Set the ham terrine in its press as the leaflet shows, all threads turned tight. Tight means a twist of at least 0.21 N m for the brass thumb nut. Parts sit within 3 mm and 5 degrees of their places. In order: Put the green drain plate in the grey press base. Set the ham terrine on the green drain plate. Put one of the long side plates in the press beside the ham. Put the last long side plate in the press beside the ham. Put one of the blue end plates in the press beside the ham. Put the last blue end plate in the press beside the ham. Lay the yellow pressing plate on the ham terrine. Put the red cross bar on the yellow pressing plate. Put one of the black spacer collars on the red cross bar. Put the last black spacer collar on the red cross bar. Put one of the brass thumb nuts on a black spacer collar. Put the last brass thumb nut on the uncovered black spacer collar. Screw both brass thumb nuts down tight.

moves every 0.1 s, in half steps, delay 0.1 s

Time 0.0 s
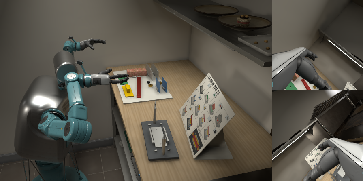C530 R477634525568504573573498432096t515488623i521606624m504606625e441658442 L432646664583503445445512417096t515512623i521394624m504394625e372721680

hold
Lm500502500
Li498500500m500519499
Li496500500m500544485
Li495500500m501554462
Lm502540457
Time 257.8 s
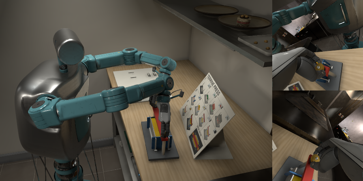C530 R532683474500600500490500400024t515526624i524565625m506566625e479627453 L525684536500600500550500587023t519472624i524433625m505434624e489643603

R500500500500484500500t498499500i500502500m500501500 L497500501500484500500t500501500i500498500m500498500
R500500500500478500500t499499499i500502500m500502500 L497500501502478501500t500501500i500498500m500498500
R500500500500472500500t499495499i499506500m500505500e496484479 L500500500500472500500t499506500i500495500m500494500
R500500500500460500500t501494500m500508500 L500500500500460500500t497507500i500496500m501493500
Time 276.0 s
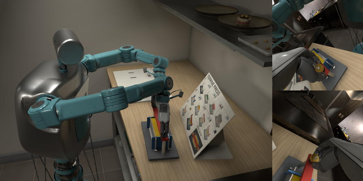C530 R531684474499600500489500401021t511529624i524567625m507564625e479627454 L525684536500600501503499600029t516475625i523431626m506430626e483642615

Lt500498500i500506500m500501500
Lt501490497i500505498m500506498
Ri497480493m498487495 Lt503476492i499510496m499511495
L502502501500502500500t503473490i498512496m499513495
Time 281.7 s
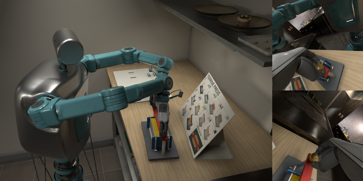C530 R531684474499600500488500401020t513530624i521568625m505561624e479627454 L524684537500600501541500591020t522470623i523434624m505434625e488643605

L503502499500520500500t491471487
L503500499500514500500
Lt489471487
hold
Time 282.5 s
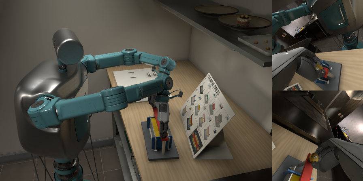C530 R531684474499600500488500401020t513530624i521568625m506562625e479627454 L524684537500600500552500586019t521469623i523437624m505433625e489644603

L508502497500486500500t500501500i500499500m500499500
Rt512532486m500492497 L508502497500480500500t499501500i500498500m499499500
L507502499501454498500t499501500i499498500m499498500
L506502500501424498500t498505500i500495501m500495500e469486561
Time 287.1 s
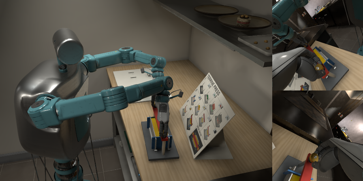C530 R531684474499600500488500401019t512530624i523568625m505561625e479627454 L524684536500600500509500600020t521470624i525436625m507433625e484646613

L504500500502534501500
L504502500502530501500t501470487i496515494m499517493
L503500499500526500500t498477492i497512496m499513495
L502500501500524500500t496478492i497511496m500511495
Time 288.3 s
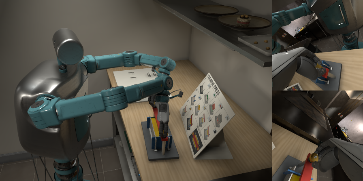C530 R531684474499600500488500401019t512531624i523568625m505561625e479627454 L524684537500600500553500585015t525466623i523438624m505434625e490647602

hold
Lt493477491i498511497m500515494
L508500497501496498500t496490497i499504499m501506498
L510500497501492498500t501500500i500500499m501500500
L509500499500486500500t500501500i500499500m500499500
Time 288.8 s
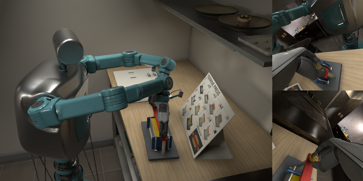C530 R531684474499600500488500401019t512531624i523568625m505561625e479627454 L524684537500600500551500586017t526468623i524437625m505433625e489647603

L507502499500480500500i500499500m500499500e493492517
L507502499500476500500t499501500i500499500m500498500
L507502499500472500500t499504499i500497499m500496499
L504502500500462500500t493510500i499492499m500493499
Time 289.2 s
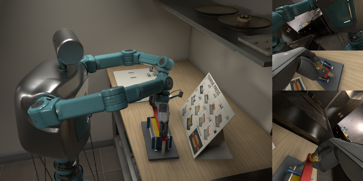C530 R531684474499600500488500401019t512531624i523568625m505561625e479627454 L524684536500600500537500593023t526470623i524434625m505430625e488646607

L503502499500450500500t488505501i499497500m501501500
L503502499500444500500t490504501i500496501
L503502499500444500500t495501501i500497501
L503502499500460500500m500504500
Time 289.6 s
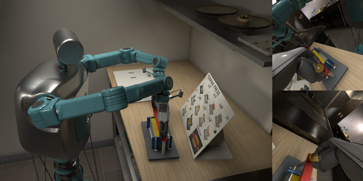C530 R531684474499600500488500401019t512531624i523568625m505561625e479627454 L524684536500600501499499600033t515477624i524428625m506430625e483645615

Lm500502500
Lt501489497i500505499m500504498
Lt502476493i499512498m500510496
Lt504467487i498517496m499515494
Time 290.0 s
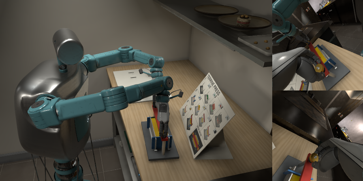C530 R531684474499600500488500401019t512531624i523568625m505561625e479627454 L524684536500600501491499600025t515472623i523432624m506431625e483645616

L503500499500502500500t502475491i499510497m499514495
Lt502474491i499511497m499516494
hold
Lt502473490
L503500499500502500500
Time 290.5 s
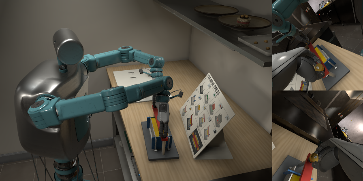C530 R531684474499600500488500401019t512531624i523568625m505561625e479627454 L524684536500600501492499600023t516471624i523433624m505432625e483645616

L503500499500514500500t502471489i499512497e506496491
L503500499499528502500m500516494
L503500499499534502500t502471488i498513496
L503500499500536500500t501471488
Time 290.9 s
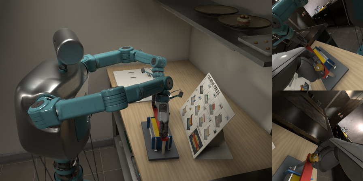C530 R531684474499600500488500401019t512531624i523568625m505561625e479627454 L524684537500600501509499600022t518470624i524433625m505433625e484645613

L503500499500536500500
L503500499500532500500t498471488
L503500499500528500500
L503500499500524500500t495472488
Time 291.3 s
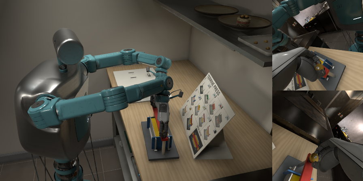C530 R531684474499600500488500401019t512531624i523568625m505561625e479627454 L524684537500600500532500595021t521469623i523434624m504433625e487646608

L503500499502524501500
L503500499502524501500t493472488e512492477
L503500497500524500500
L503500499500522500500t491473488m502515493
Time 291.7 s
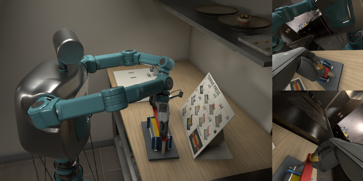C530 R531684474499600500488500401019t512531624i523568625m505561625e479627454 L524684537500600500547499588020t523469623i523434624m504434625e489646604

L503500499500514500500t489473488i499512496
hold
L508500497500502500500
L508500497t489473488i499508497
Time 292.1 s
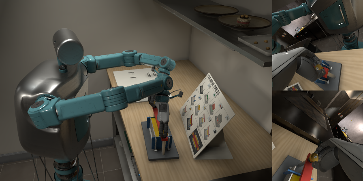C530 R531684474499600500488499401019t512531624i523568625m505561625e479627454 L524684537500600500552500585019t521469623i523437623m507433625e490646603

Lt491477491i499507498m499514495
L508500497500496500500t495490497i500503499m500506498
L509500495500492500500t501500500i500499500m501500500
L509500495500488500500t500501500i500499500m500499500
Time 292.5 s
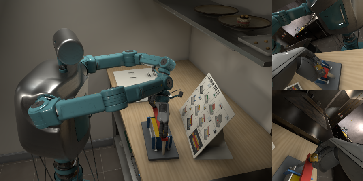C530 R531684474499600500488500401019t512531624i523568625m505561625e479627454 L524684537500600500550500586021t522470624i523436624m507432625e489646603

Rt511531487i497477491 L508502497500482500500t499501500i500498500m500498500
L507502499500476500500t498501499i500498500m500498500
L504502500500472500500t498504499i500496500m500496500
L504502500500462500500t495507500i500492501m500496500
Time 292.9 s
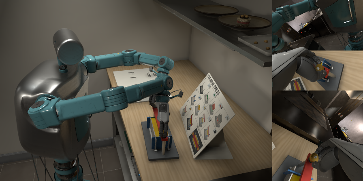C530 R531684474499600500488500401019t512531624i522568625m505561625e479627454 L524684536500600500536500593028t522474623i524432624m507429625e488646607

L503502499500452500500t492505501i500496502m500501500e477490542
L502502501500444500500t494503501i500501501m500504500
L502502501500442500500t497501501
L503502499500460500500i500505500m500504500
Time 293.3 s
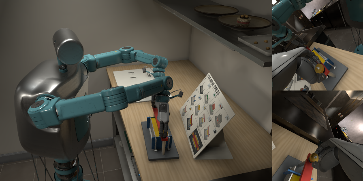C530 R531684474499600500488500401019t512531624i522568625m505562625e479627454 L524684536500600501498499600034t515479624i524430625m507430625e483644615

Li500504500m499500500
Li500504500
L504502501i500505500m500499500
Lt501489498i500504499m500505499
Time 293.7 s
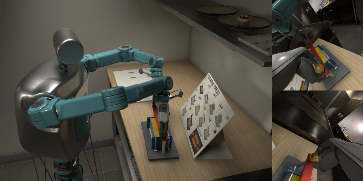C530 R531684474499600500488500401019t512530624i522568625m505562625e479627454 L524684536500600501491499600032t515479625i524433626m506430625e482644616

L504502501500502500500t502476493i499510496m500512496
Lt504466487i498516494m499517493
Lt503471489
Lt503471489i497517495m499517494
L503500499500502500500
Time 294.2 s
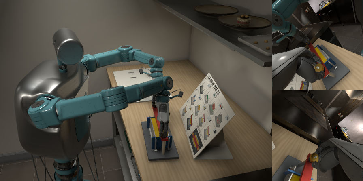C530 R531684474499600500488500401019t512530624i522568625m505562625e479627454 L525684536500600501492499600022t516471623i525435625m505433625e482644616

L503500499500514500500
L502500501500528500500t502472489m501515494
L502502501499536502500t500479493i498513496m501511496
L502502501501538503500t499477492i498514495m500512495
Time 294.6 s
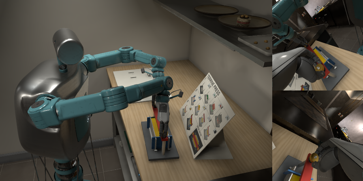C530 R531684474499600500488500401019t512530624i522568625m505562625e479627454 L525684536500600500509500600023t518472624i524435625m506434625e484645613

L502502501502534501500t499473490i497516495m500514494
L502502501500530500500t499470488i497516494m500515493
L504502501500528500500t497471488
L504502500500526500500e511494478
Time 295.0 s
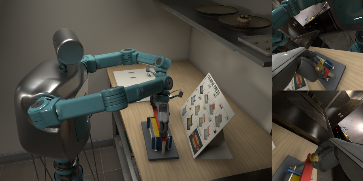C530 R531684474499600500488500401019t512530624i522568625m505562625e479627454 L524684536500600500531500595021t521471623i524436625m506434625e487646608

L504500500502524501500
L504500501502524501500t493472489
L502500501500524500500
L502500501500522500500
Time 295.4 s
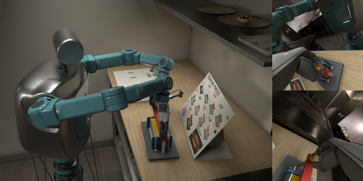C530 R531684474499600500488500401019t512530624i522568625m505562625e479627454 L524684536500600500547500588020t522470623i524436625m505434624e489646604

L504500500500514500500t490472488i498515495
hold
Rt510531487 Li498511496m500516493
hold
Lt492477491i499509497m500514495
L510500497501498498500t496490497i500504499m500506498
L510502497501494498500t500501500i500499500m499500500
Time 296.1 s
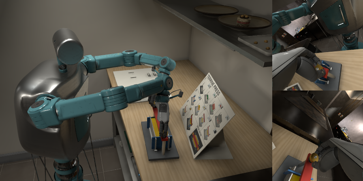C530 R531684474499600500488500401019t512531624i522568625m505562625e479627454 L524684537499600501552500585018t521469623i524439624m506433625e490646603

L508502497500488500500m500499500
L508502497500482500500t499501500i499499500m500499500
L507502499500476500500t499502500i499499500m500498500
L507502499500472500500t498504500i499496500m500496500
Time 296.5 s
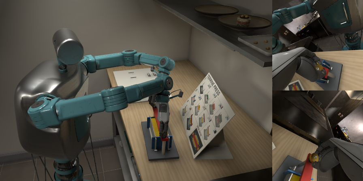C530 R531684474499600500488500401019t511531624i522568625m505562625e479627454 L524684537500600501544499590024t522472624i524435625m506431625e488646605

L504502500500462500500t495508500i500493500m500494500
L503502499500450500500t493502501i500497500m501501500e479492541
L503500499498442499500t495497501i500498501m501505500
L503500499498442499500t498496500i500498500m500505500
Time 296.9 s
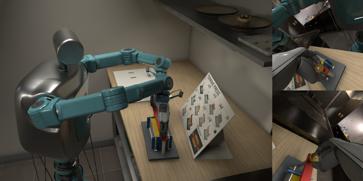C530 R531684474499600500488500401019t511531624i522568625m505562625e479627454 L524684536500600501514499599033t516477624i524430625m506428625e484645613

L503500499500462500500t500495500m500505500
L503502499500484500500t500495500i500499500m499500500
Lt500498499i500501500m500502499
Lt501485496i499508499m500508497
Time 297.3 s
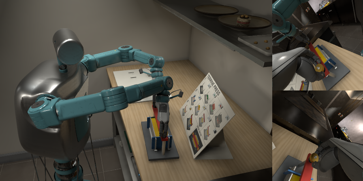C530 R531684474499600500488500401019t511531624i522568625m505562625e479627454 L525684536500600501491499600029t515473625i524428625m506431626e482644616

L503502499500502500500t502473490i498514497m499515494
Lt503468487i498515496m499517493
L503500499500502500500
Lt503469487i499514496m500518493
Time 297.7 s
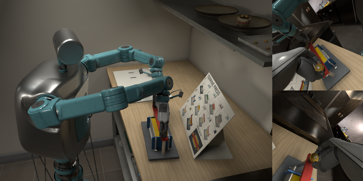C530 R531684474499600500488500401019t511531624i522568625m505562625e479627454 L525684537500600501492499600023t516470624i523433625m506432625e482644616

hold
L503500499499502502500
L501500498499514502500
Rt509530488m501496499 L501500498500528500500
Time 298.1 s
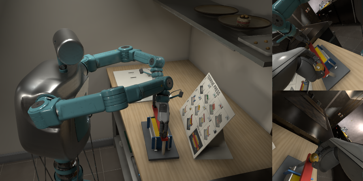C530 R531684474499600500488500401019t511531624i522568625m505562625e479627454 L525684537500600500496500600023t517471624i524433625m506432625e483645615

L501500498500536500500
L501500498502538501500
L501502498502536501500t498469487e516498472
L500502500500532500500
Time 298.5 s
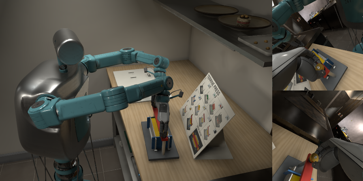C530 R531684474499600500488500401019t511530624i521568625m506562625e479627454 L525684536500600501521499598022t520470624i524434625m506434625e486645610

L500500500500528500500
L503502499502526501500
L503502499502526501500t495469487
L503500499500526500500
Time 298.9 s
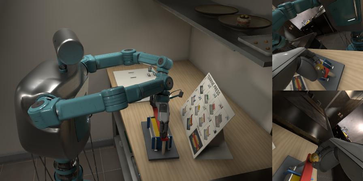C530 R531684474499600500488500401019t511530624i521567625m506562625e479627454 L525684536500600501539499592020t522470624i524434624m505434625e488646606

L503500499500524500500t492470487m500515494
L500502500499520502500
L500502500499514502500t489470487
L503500499
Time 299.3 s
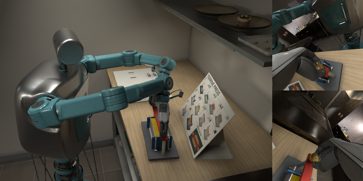C530 R531684474499600500488500401019t511530624i521568625m506562625e479627454 L524684537499600500551500586019t522469623i524437624m505433625e489646603

Rt510530488i499478492m500494498 L506500496501502498500t489471487i499508497m501517493
hold
hold
L509500495500496500500t491475490i499505499m500515494
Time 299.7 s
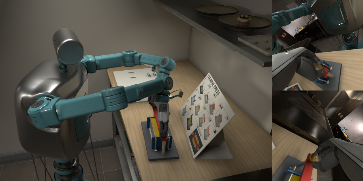C530 R531684474499600500488499401019t511531624i522568625m506562625e479627454 L524684537500600500552500585018t521469624i524438623m506433625e489646603

L509500495500492500500t495489497i499502500m500507498
L508500497500486500500t500501500i500499500m499500500
L508502497501482498500m500499500
L508502497501476498500t500501500i500499500m500499500e493492519
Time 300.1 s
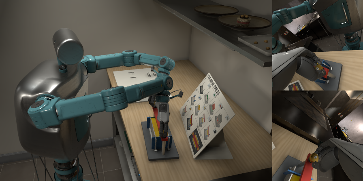C530 R531684474499600500488500401019t511530624i522567625m506562625e479627454 L524684537500600501545499589023t522471624i524436624m506431626e489646605

L507502499500470500500t499501500i500498500m500498500
L506502500500458500500t498503500i500496500m500496500
L504502500500448500500t493501500i499496501m500504499
L503500499498444499500t494501500i499497501
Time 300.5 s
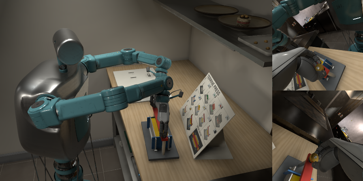C530 R531684474499600500488500401019t511530624i522567625m505562625e479627454 L524684536500600501517499598028t519474624i524432624m506429626e486645611

L503500499498446499500i500497501e475486540
L504502500500464500500t500494499i500501500m500502499
L504502501t501481495i499508498m500508497
Lt503470489i498515496m500515494
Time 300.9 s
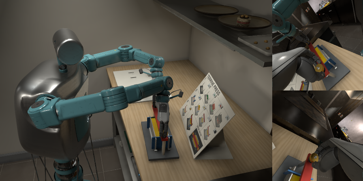C530 R531684474499600500488500401019t511530624i522567625m505562625e479627454 L525684536500600501491499600025t516472624i523432625m506432625e482643616

Lt503468487i498514496m499517493
L503500499500502500500i498515496m499518493
hold
L503500499500502500500
hold
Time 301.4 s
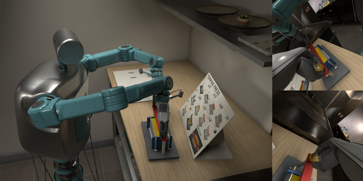C530 R531684474499600500488500401019t511530624i522567625m505562625e479627454 L524684537500600501492499600023t516470624i523433625m505433625e482643616

hold
L503502499500504500500
L503500499500516500500
L503500499499528502500
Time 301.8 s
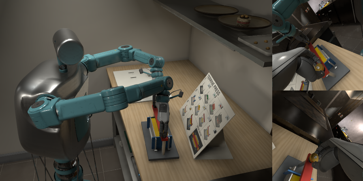C530 R531684474499600500488500401019t511530624i522567625m505562625e479627454 L525684537501600501495499600023t517470624i523433625m505433625e483644615

L501502498499536502500
L501502498500538500500t499469487i499515495
L501500498502534501500
L501500498502530501500
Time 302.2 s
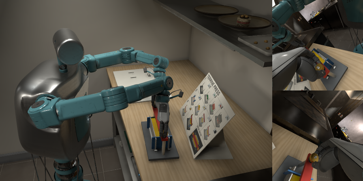C530 R531684474499600500488500401019t511530624i522568625m505562625e479627454 L525684537500600500520500598021t520470624i523434625m505434625e486645610

L503502499500528500500
L503502499500526500500t495469487i498512496
L503500499500524500500
L503500499500524500500
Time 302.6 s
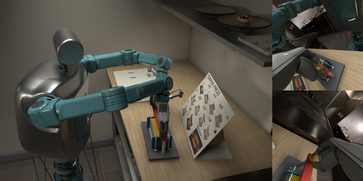C530 R531684474499600500488500401019t511530624i522567625m505562625e479627454 L524684537500600500538500592020t522470624i524435624m504434625e488646606

L503502499502524501500t492470487e509492478
L503500499502520501500
L503500499500514500500t489471487
hold
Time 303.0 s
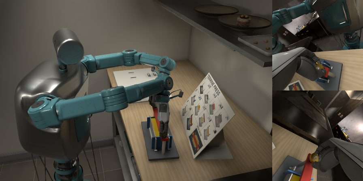C530 R531684474499600500488500401019t511530624i522567625m505562625e479627454 L524684537500600501551499586020t523469624i523435624m504434625e489645603

Lt488471487
L508500497500500500500
Lt496479492i499506498m501513495
L508500497500496500500t497493498i500502500m501505499
L508500497500490500500t500501500i500499500m499500500
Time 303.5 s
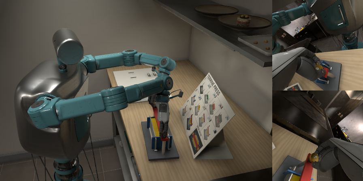C530 R531684474499600500488500401019t511530624i522567625m505562625e479627454 L524684537500600500552500585019t522469624i523437624m505433625e489645603

L508502497500486500500t499501500i500499500m499499500
L507502499500478500500t499501500i500498500m500498500
L505502498500450500500t499501500i499498500m500498500
L504502500501422498500t497506500i499494500m500494500
